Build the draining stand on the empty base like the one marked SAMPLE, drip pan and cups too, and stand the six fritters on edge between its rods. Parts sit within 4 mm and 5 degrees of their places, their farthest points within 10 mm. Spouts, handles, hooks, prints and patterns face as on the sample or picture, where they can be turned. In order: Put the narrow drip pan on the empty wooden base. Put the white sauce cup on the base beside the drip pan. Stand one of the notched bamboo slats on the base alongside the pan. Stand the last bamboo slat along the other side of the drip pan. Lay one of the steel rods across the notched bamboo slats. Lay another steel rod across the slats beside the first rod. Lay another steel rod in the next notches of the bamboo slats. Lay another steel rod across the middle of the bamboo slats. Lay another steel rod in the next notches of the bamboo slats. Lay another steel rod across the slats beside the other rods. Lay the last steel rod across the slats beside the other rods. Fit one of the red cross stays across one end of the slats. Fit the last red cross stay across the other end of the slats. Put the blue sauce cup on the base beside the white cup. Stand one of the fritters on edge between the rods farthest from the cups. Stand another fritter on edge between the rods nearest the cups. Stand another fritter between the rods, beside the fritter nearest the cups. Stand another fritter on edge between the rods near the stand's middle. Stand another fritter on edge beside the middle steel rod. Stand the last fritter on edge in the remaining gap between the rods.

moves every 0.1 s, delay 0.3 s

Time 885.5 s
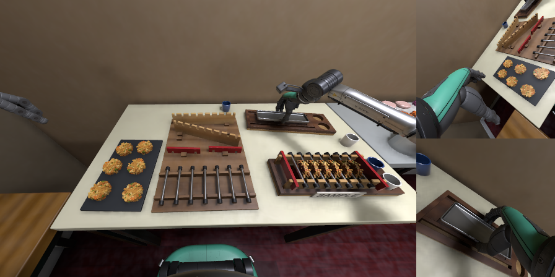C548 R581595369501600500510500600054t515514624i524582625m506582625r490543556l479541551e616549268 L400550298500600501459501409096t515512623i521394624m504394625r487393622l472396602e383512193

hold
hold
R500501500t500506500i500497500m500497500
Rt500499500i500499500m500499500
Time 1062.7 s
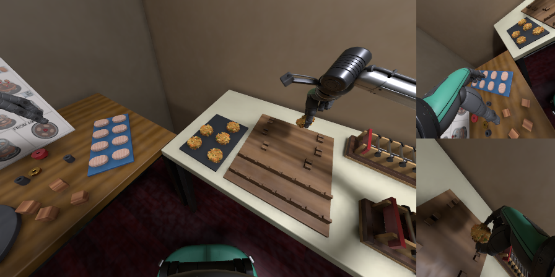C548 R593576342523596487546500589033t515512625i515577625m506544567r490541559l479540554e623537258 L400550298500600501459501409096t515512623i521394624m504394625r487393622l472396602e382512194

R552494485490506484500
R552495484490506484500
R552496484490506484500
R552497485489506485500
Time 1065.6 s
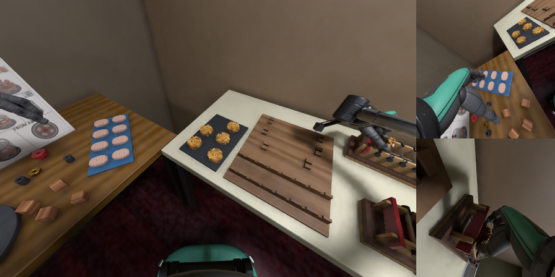C548 R648587325566551445564500577033t514513624i515577625m506544566r490542558l478541553e624540254 L400550298500600501459501409096t515512623i521394624m504394625r487393622l472396602e382512194

Rt501505500
Rt501504500i500496500
Rt500501500i500499500
Rt500499500i500501500
Ri500501500
Rt500498500i500502500
Rt500498500i500502500
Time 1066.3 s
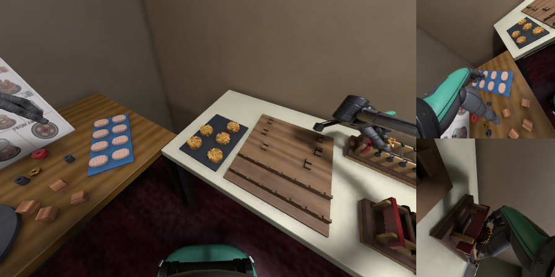C548 R648587325566551445564500577034t514512624i515578626m506544566r490542558l478541553e624540254 L400550298500600501459501409096t515512623i521394624m504394625r487393622l472396602e382512194

Rt500496500i500504500
Rt500498500i500505500m500500502r500500502l500500501
Rm500500505r500498503
Rt500501500i500502500m500500506r501498504l500500502
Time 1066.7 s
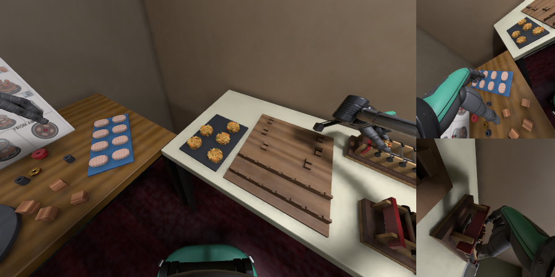C548 R648587325566551445564500577038t514510624i515580626m506544566r490542558l478541553e624540254 L400550298500600501459501409096t515512623i521394624m504394625r487393622l472396602e382512194

Rt501501500m500500505r500498503l501498503
Rm500500503r500500502l501498504
Rm500500502r500500502
hold
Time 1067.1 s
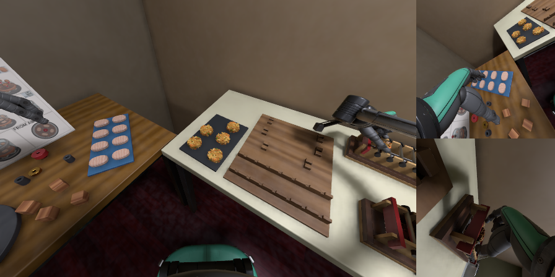C548 R648587325566551445564500577041t515509624i515584626m506544572r490539562l478541555e624540254 L400550298500600501459501409096t515512623i521394624m504394625r487393622l472396602e382512194

Rr500500502l500500501
Rl500500501
Rt500505500i500496500r500501502l500500501
Rt500511500i500490500r500501501
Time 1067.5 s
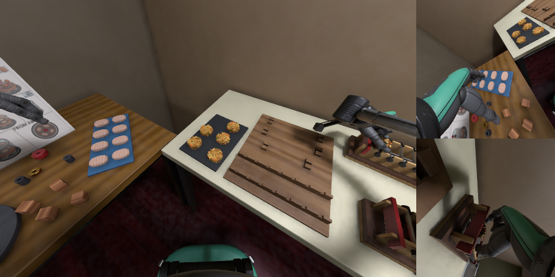C548 R648587325566551445564500577041t515509624i515584626m506544574r490539564l479539558e624540254 L400550298500600501459501409096t515512623i521394624m504394625r487393622l472396602e382512194

Rt500503500i500499500
Rt500503500i500498500m500500499r500500498l500500499
Rt500503500i500498500m500500498r500500497l500500498
Rm500500497
Rl501500498
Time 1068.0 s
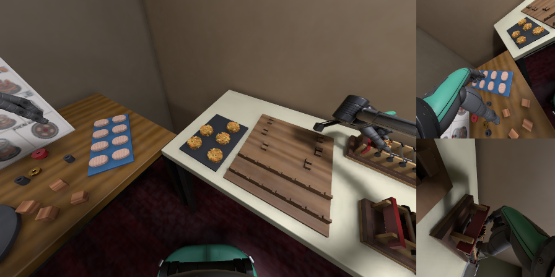C548 R648587325566551445564500577030t515516624i515578626m506544574r490540566l479539559e624540254 L400550298500600501459501409096t515512623i521394624m504394625r487393622l472396602e382512194

Rt501503500i501496500
Rr500501499
Rt500503500i500496499
Rt500503500i500496499
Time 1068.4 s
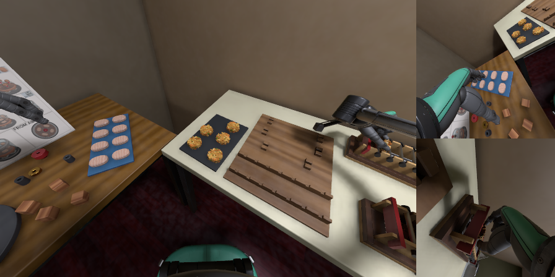C548 R648587325566551445564500577027t515518624i515577626m506544571r490540563l478539557e624540254 L400550298500600501459501409096t515512623i521394624m504394625r487393622l472396602e382512194

Rt500499500i500499500m500500504r500499503l500500502
Rt500499500m500500502
Rm500500502r500500502
Ri500499500m500500501r500500501l500500502
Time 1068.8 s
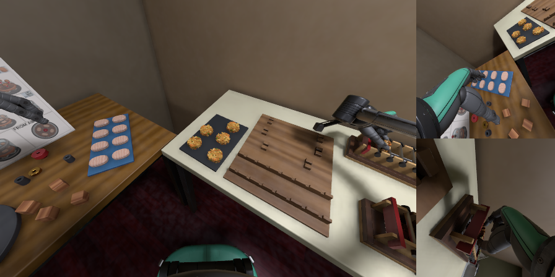C548 R648587325566551445564500577023t515521624i515573625m506544571r490541562l479539557e624540254 L400550298500600501459501409096t515512623i521394624m504394625r487393622l472396602e382512194

Rt500497500i500501500l500500501
R500499500t500492500i500507500
R500497500t500487500i500514499
R499488500t500489500i500514499
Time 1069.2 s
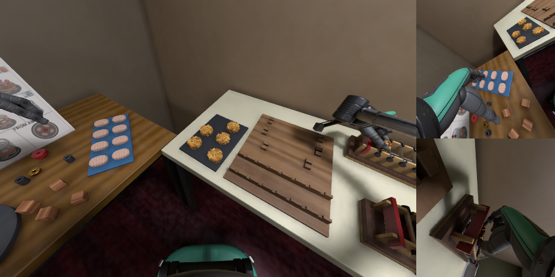C548 R648587325566551445564500577024t515520624i515575626m506543573r490540565l479539559e624540254 L400550298500600501459501409096t515512623i521394624m504394625r487393622l472396602e382512194

R497478500i500507500
R485474503504498504500t500497500i500501500
R471478507508496510500
R459487510510494514500
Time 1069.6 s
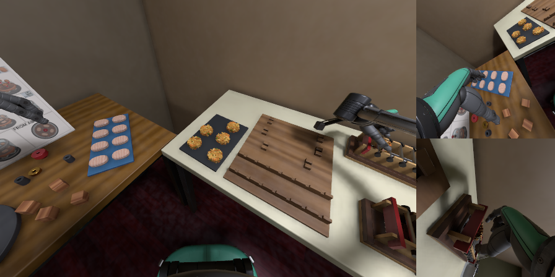C548 R648584325566551445564500577043t515508624i515588625m506543574r490540566l479539559e624539254 L400550298500600501459501409096t515512623i521394624m504394625r487393622l472396602e382512194

R454494511511494515500
R452499512511494516500
R453501512511494516500
R453502512511493517500e499496503
